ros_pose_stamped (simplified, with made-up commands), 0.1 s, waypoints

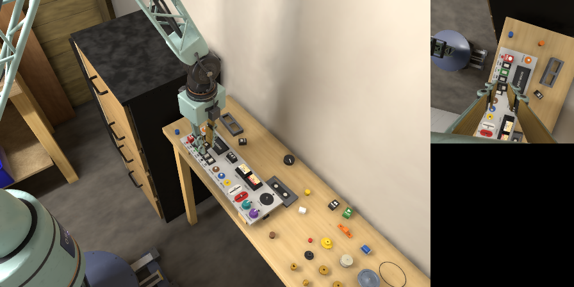R 666 -21 99, 0 1 -100, 98 17 1, 29. Base. Camera 331 -625 947, 33 54 -78, 84 -55 -2
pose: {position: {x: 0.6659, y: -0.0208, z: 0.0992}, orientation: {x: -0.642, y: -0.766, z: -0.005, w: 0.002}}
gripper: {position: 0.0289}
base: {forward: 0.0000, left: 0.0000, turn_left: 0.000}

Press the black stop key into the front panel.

pose: {position: {x: 0.6639, y: -0.0292, z: 0.0908}, orientation: {x: -0.688, y: -0.726, z: 0.003, w: -0.004}}
gripper: {position: 0.0202}
base: {forward: 0.0001, left: -0.0001, turn_left: 0.000}
